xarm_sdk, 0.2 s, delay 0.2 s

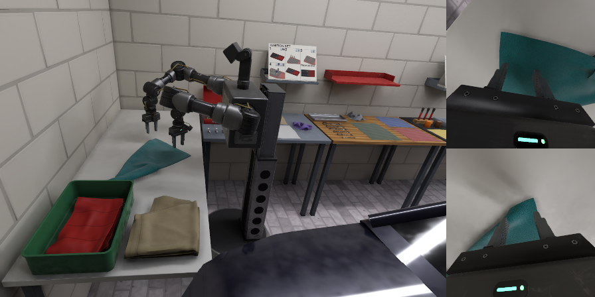R 574 -312 881, 0 1 -100, -74 -67 -1, 52. L 392 -108 881, 0 1 -100, 75 67 1, 52. Base. Camera 346 1347 1626, -14 -87 -46, -99 12 7
right.set_servo_cartesian([573.9, -312.2, 881.1, -179.7, 0.5, -48.1])
right.set_gripper_position(401)
left.set_servo_cartesian([391.7, -108.4, 881.4, 179.6, -0.2, 131.7])
left.set_gripper_position(402)
base.move(0.0, 0.0, 0.0)

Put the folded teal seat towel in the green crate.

right.set_servo_cartesian([573.6, -311.1, 879.0, -179.9, 0.3, -47.9])
right.set_gripper_position(370)
left.set_servo_cartesian([388.5, -106.7, 879.1, 179.6, -0.2, 132.2])
left.set_gripper_position(371)
base.move(0.1, 0.0, 0.0)
